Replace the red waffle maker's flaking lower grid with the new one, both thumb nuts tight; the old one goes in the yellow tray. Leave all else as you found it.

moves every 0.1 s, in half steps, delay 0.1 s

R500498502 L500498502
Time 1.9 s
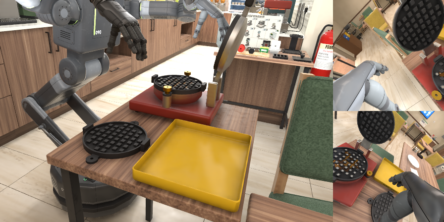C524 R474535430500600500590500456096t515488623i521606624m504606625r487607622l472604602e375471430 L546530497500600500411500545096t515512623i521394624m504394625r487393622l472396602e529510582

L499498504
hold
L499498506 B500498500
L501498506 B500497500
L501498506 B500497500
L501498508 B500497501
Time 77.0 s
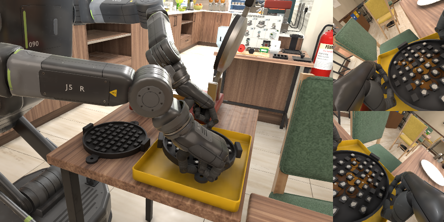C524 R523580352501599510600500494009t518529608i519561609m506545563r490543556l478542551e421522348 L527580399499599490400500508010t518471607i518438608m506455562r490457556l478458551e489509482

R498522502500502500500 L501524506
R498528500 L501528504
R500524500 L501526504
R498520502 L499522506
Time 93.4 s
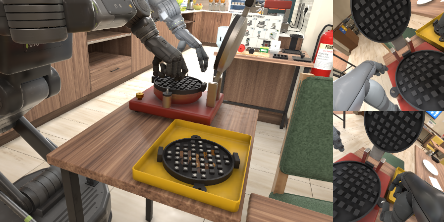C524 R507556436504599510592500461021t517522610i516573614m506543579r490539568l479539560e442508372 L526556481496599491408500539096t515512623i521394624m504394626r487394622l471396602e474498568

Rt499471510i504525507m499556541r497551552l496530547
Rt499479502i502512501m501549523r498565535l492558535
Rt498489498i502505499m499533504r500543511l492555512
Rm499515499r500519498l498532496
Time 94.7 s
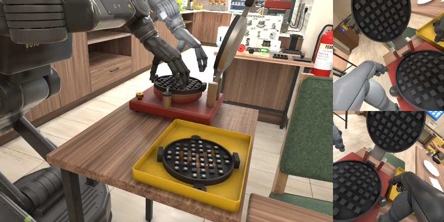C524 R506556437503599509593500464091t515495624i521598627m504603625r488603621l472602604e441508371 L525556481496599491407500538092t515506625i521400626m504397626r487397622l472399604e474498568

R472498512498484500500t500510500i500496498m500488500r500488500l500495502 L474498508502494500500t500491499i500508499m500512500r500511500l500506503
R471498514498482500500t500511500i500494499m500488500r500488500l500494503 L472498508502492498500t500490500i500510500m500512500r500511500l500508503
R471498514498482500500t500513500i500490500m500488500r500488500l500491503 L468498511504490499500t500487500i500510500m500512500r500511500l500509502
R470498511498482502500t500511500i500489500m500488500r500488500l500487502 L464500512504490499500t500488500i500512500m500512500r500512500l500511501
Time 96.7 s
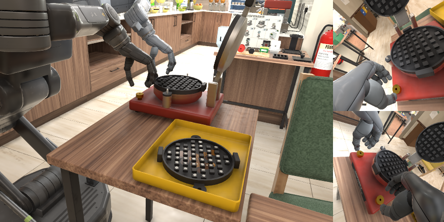C524 R483564448500600501597500525035t515522624i521572625m504572625r488572622l472574609e437511364 L500564491500600499400500506034t515477624i521428625m504428626r487428622l472426609e472500571

R498506500500496500500 L498504500
hold
hold
hold
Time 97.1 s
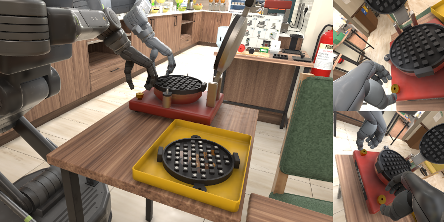C524 R483566448500600500596500529035t515522624i521572625m504572625r488572622l472574609e437512364 L500566491500600500400500506034t515477624i521428625m504428626r487428622l472426609e473501570

R498510498t500502500i500499500r500499500l500499500 L498510500500498500500i500501500m500501500r500501500l500501500
R498524498t501507499i500497500m500498500 L498522502e505502493
R498528498t500502500i500499500m500499500 L498526500
R498522498t500498500 L498520498
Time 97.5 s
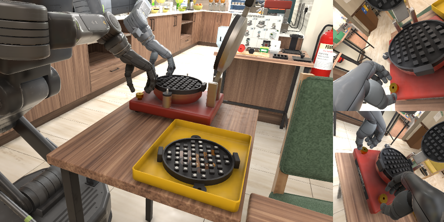C524 R483569448500600500596500529029t516526624i521570625m504571625r488571621l472573609e437514364 L500569491500600500400500505034t515478624i521429625m504429626r487429622l472426609e474501569

R498514500 L496516499
R498510500t500501500i500498500m500498500r500497500l500497500 L498510500t500497500i500502500m500503500r500503500l500503500
R498508500t500505500m500499500 L498504500i500501500m500502500
Rt501512498i500495499m500498499 Lt500490498i500505499m500503499
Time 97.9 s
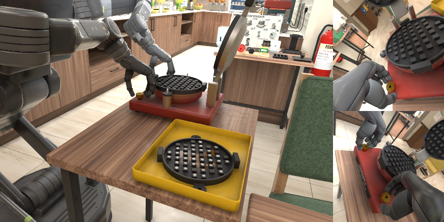C524 R483572448500600500596500529030t515524624i521569625m504569625r488570621l472572609e437516364 L500572491500600500400500505031t515476624i521430625m504431626r487431622l472428609e475502569

Rt501519495i500491498m500496499 L498498500t500498500i500501500
Rt501514496m500496499r500495500l500495500 Lt500493498i500504499m500503499r500505500l500505500
Rt501514495i500489497m500496499 Lt501489497i500506499m500504499
R498496500500498500500t502513496i499488497e500490498 L498496500500498500500t501488497m500504499l500505500
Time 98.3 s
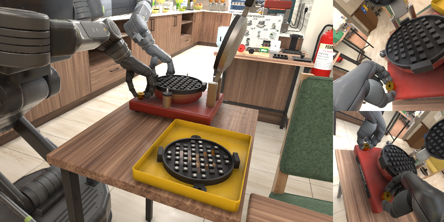C524 R483573448500600500596500529020t515533623i521568625m504566624r488566622l472568609e437517364 L500573491500600500400500505022t515470623i521433625m504433625r487434622l472432609e475502569

R498488500500494500500t502514496i499487497m500495499r500497500l501498500 L498488500500494500500t501494499r500502500
R498478500500488500500l501498500 L496478499502488500500t500493498i499507498
R498462500500480500500t502515495m500495499 L496462497502478500500t501491497
R498450498500472500500t502517495i499487497r500498500l500498500 L498450498500470500500t501489497i500508498m500504499r500502500l501501500
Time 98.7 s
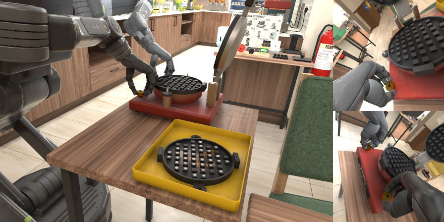C524 R483570448500600500594500535019t515532623i521567625m504565625r488562622l473564609e437514364 L500570491499600501400499498020t515469623i521433625m504435624r487437622l472435609e475501568

R501444494500466500500 L503442496500466500500i500508498
R505446493500464500500 L509444495500464500500t501488497i500509498e515464468
R518452489502466500500i500486495m501494498 L522452491500464500500t501486496i499510498m500505499e517460460
R529460482502466500500 L534462487500462500500e521472455
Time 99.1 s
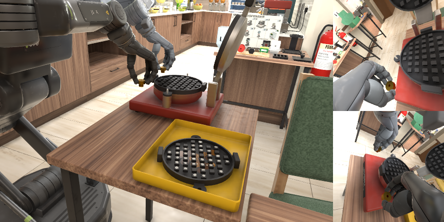C524 R484559447500600499582501557019t515532624i521567626m504565625r488560621l472563609e434508360 L502559491500600500404500473019t515469623i521434625m504435625r488439622l473436609e478495562

R540476476500464500500 L543478485502464500500t501485495i499511497m501506498r500501500l500501500e524480451
R547486473500464498500 L549488484502464498500t501484495m501506498l500502500
R547496471500464500500 L551494484500464498500
R547498471500464498500e510518512 L552496482500464500500t501487497i500510498m500505499
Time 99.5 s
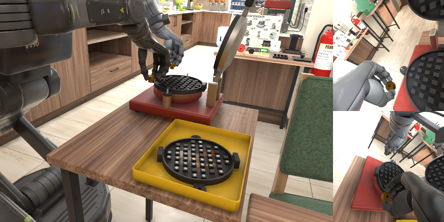C524 R493555442499600500565501576019t515532624i522566625m504565625r488560621l472563609e433508359 L512555488500600500414500448019t515468623i521434625m504435625r488440622l473438609e483490552

R545500473500464498500 L552498482500464500500t500489497i500509498
R545498473500466498500 L549500484500464498500
R536506477500470500500 L538504488500470498500t501486496i499510497
R525508486500478498500t503518494i499488497 L528508490500476498500t501484495m501505498
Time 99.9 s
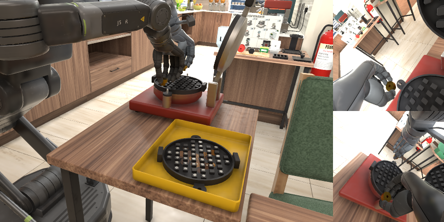C524 R503555436500600500544500590019t515532624i522566625m504565625r488560621l472563609e436512363 L523555484499600500431500428019t515469624i521434626m504436625r488440622l473438609e488490542

R509506491500488498500 L513504494t501487496i499509497
L502498498500496500500t501489497i500508498m500504498
L496496499
R496498499500500500500
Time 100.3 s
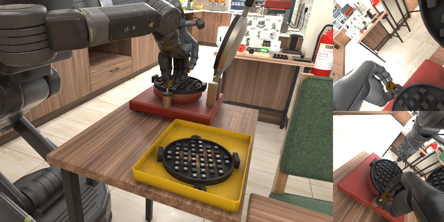C524 R506557435500600500537500593019t516532624i522566625m504565625r488560621l472563609e438515365 L526557483499600500437500422019t515469624i521434625m504436625r488440622l473438609e489491537

Ri499486496 Lt501488496
R499502496502500498500t503519493 L499502496504500499500
R499506494505500497500 L497504495509500497500
R499508494 L497506495509500497500t501487496i499509497m501505498
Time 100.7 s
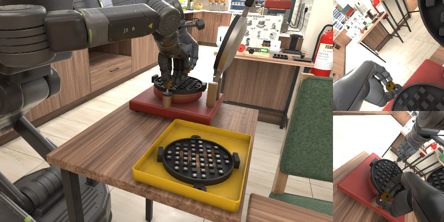C524 R506557435501600501537499593018t516532624i522566625m504565625r488560621l472563609e437515365 L526557483500600502437502422019t515469624i521434625m504436625r488440622l473438609e490491537

R498506498502500498500 L496506497i499510497
R498506500 L498506500t501486496
R498508500 L498508502
R498506500 L498506500t501485495
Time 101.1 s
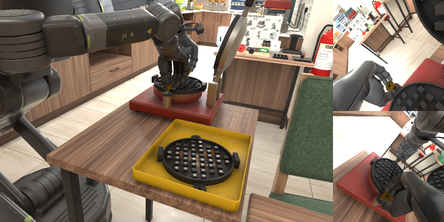C524 R506559434501600503537497593018t517532624i522567626m504565625r488560621l472563609e437518364 L526559483501600505437504422019t515469624i521434625m504436625r488440622l473438609e490492534

R498504500t502522492i498483495m500494498 L498504500498500500500t501483495i499511497m500506498
R497500504498500502500t502525490i498482494m500493497 L500500502494500501500t502481494i499512497
R497498506493502503500t502527489i499480493m500492497r500499500l500498500 L499498504491502503500
R497496504495514503500 L499498504494516501500
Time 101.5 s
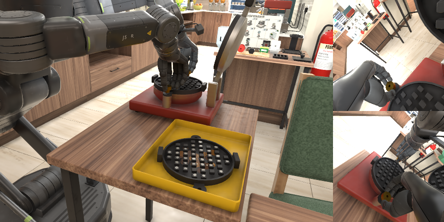C524 R506560435501600502537498593018t516532624i521566625m504564624r488560621l472563609e437518364 L526560483500600502437502422019t515469624i521435625m504436625r488440622l473438609e490493535

R497496504498532502500e492478489 L499496504498532500500t502478492i500513496m501507498e490494527
R498496502500556500500 L498496502500554500500t502474490i500514495
R498496502500572500500 L498498502500572500500t502471488i499516494m500507497
R498498502500578500500e493478491 L500498502500580500500m500507497e473506569
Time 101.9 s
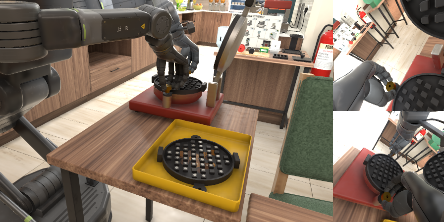C524 R506560435500600500563500578018t515532624i522565625m504564624r488559621l472561609e436513362 L526560483500600501417500444018t516469624i521435625m504437625r488440622l473438609e488492542

R500498502500582500500i498483494e502492502 L500498502500584500500
R500498500500586500500 L500496502500584500500
R500498500500592500500t504526490m501493498 L500496502498590500500
R500498500498596500500 L500498502498596500500t501473489i500516495
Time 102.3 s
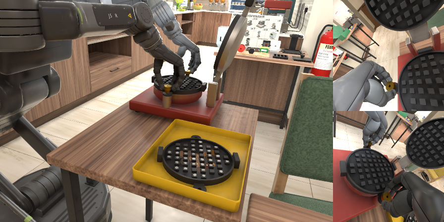C524 R505560435500600500596500529018t515532624i521565625m504564624r488559621l472561609e436510362 L526560483499600501400499501018t517469624i520435625m504437625r488440622l473438609e482495557

R500498498498596500500e523490534 L500498500498596500500e460520556
R500498498500588500500t504525490i499484495 L500498500500588500500t500474490i500515495
R500498498500584502500t504524491i499485495m500494498 L500498500500582500500
R500498498498578502500 L500498498498578498500t499475490
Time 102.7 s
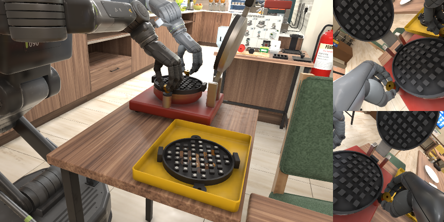C524 R506560435500600501593500464018t516531624i521565625m504563625r488559621l472561609e442508372 L526560483499600501422499563018t517469624i521435625m504437625r488440622l473438609e474499568

R500498498498576502500t503524491 L500496498498574500500
R499498496500576502500e526502567 L500496498498574500500e509526495
R499498496500580502500i499486496 L500498498500578500500e521542483
R499498496498586502500e522496578 L500496498500586500500e527552472
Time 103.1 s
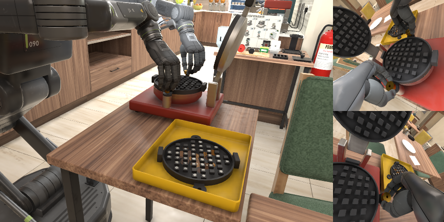C524 R506560436501600501560500420018t515531624i521565625m504563625r488559621l472561609e448509386 L526560484500600501466499594018t516469624i521435625m504437625r488440622l473438609e474503569

R499498496500582502500t502514496i499491498m500497499e516494576 L500498498498584500500t500485495i499509497m501504498
R497498495500566502500t500503500i500499500m500499500 L499498496498566500500t500497500i500502500m500501500
R497498495500536502500t500499500i500501500m500501500r500501500l500501500 L499496496500536500500t500501500i500499500m500499500r500499500l500499500
R496498497500494502500i500502500m500502500r500502500l500502500 L497498495500494500500t499501500i500499500m500499500r500498500l500498500
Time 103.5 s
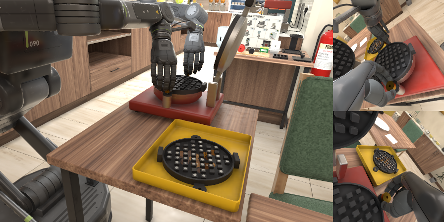C524 R506560435501600500513500401021t514529625i521565626m504563625r488559621l472561609e451508400 L526560484501600500517500599020t517471624i521434625m504436625r488440622l473438609e480510563

R496498497500460500500t501500499i500503500m500503500r500503500l500503500e495486471 L496498497500460500500t499501499i500498500m500498500r500497500l500497500
R496498497500434500500t501499500i500503500m500503500r500503500l500503500 L496496499500434500500t499501499i500498500m500497500r500497500l500497500
R496498497500418500500t500495500i500504500m500504500r500508500l500508500 L496496499500418500500t499505500i500496500m500496500r500493500l500492500
R494498499500414500500i500502500r500508500l500509500e479482430 L496496497500414500500i500497500m500496500r500492500l500492500
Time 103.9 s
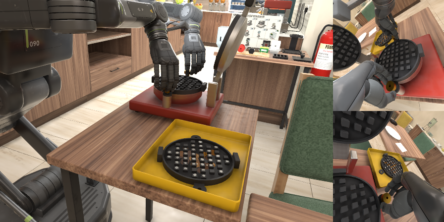C524 R506560435500600500545500411027t516526625i521569626m504567625r488563621l472564609e450506394 L526560484500600501483500599025t516473624i521432625m504434625r487437622l473435609e477509567

R496498499502416500500 L496496497500416500500i500499500
R498498500502418500500t500500499 L498498498500418500500t500501500i500501500
R498498500500418500500t500501500m500501500 L498498498500418500500
R498498500500416500500e468500436 L498496498500416500500
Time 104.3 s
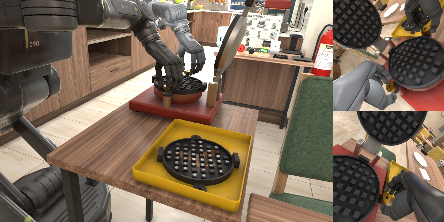C524 R506560435500600500588500453032t515523624i521570626m504569625r488570621l472573609e445504379 L526560483500600501430499571031t515477624i521430625m504430625r487429622l473428609e474508571

R496498497502414500500 L498496500500414498500
R496496497502410500500 L500496500500408498500
R498498500502408500500e469506452 L500498498500406500500
R500498498502410498500 L498498498500408500500
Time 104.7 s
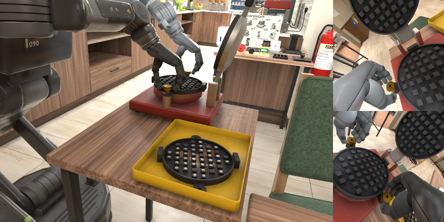C524 R505560435499600499599501516031t515524625i521570626m504570625r488570621l472573609e438506366 L526560483500600500401500515031t515476624i521430625m504430625r487429622l473428609e478506565

R500496498502416498500 L498498500502414500500
R498496500502418500500t500503500i500496500m500498500r500497500l500497500 L498498500502416500500t500498500i500503500m500502500r500504500l500503500
R498498500502420500500t500506500i500494500m500495500r500495500l500495500 L498498500502418500500t500496500i500505500m500504500r500506500l500505500e534494428
R498498500502418500500i500494500l500495500e515554519 L496500499502418502500i500505500r500506500e530482426
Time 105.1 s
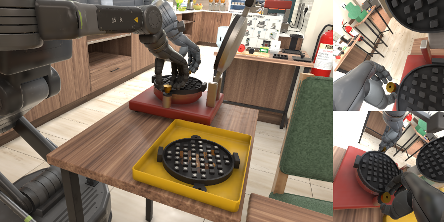C524 R506560435500600499571501570028t515525625i521568626m504569625r488569622l472571609e435509361 L526560483500600499411500454029t515476624i521432625m504431625r487431622l473429609e487505551

R498496500502420500500t500505500i500494500m500495500r500495500l500495500e523570534 L496498499502422502500t500497500i500505500m500504500r500505500l500505500e522466427
R496500499502434500500t500502499i500497499m500498500r500495500l500495500 L496498499502434502500t500502500i500504500m500504500l500504500e514462439
R498498498500456498500t500513496i500492497m500498499r500495500l500495500e516528529 L498494500502456500500i499500500m500504501
R496498499498496498500t501524491i499487495m501496498 L496496499502496500500t501492498i499505498m500500499r500503500l500504500e501492492
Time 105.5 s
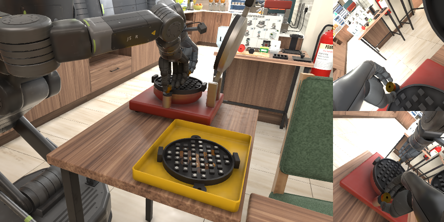C524 R506560435499600501528500596021t516528625i521565626m504564625r488562622l472564609e438520367 L526560483500600500445500416023t515474624i521436626m504436625r487437622l472435609e491500538

R498498500498536500500t501522493 L496500499500536500500t502479494i499511496m500502498e493492521
R498496500498566500500t501521493 L496496499500566500500t503472490i499515494m500505497
R498498500500582500500t502520493 L496496499500582500500t502476492i500515495
R498498500500588500500t502521492i500487496m500495498 L498496502500586500500t502474490i500517494m501506498
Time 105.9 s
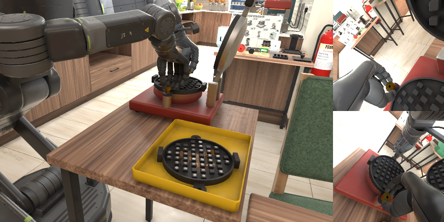C524 R506560435499600499555501584019t515531624i521565625m504564625r488560622l472562609e437520364 L526560483500600500423500436018t516470623i521436625m504437624r487440622l472439609e490498541

R500498498500586500500t503524491i500485495m500494498e495482493 L498496502500586500500t501475491i499518494e466506573
R500498498500586498500t503527489i499482494m500493497 L500496500500586500500t501473490i498520494m501508498r500502500l500502500
R500498500500594500500 L500496500500594500500
R500498498500600500500t504527489 L500498502500600500500
